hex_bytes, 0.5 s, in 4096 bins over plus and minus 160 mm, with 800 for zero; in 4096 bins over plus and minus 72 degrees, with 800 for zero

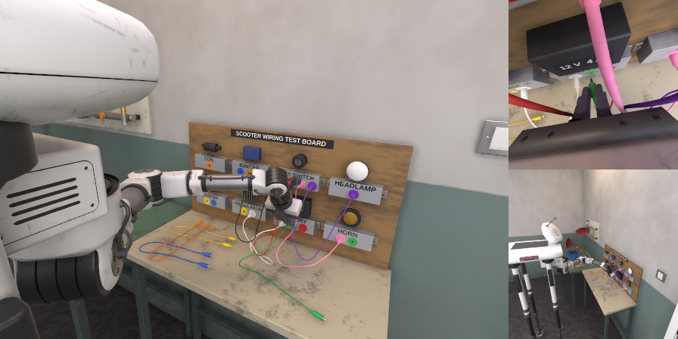R 131 431 801, 28 82 51, 87 0 -49, 11. Base. Camera 563, 1 30 95, 100 -3 0

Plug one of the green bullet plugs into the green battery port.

7A47FE8E57F67F97F9FFF800800800
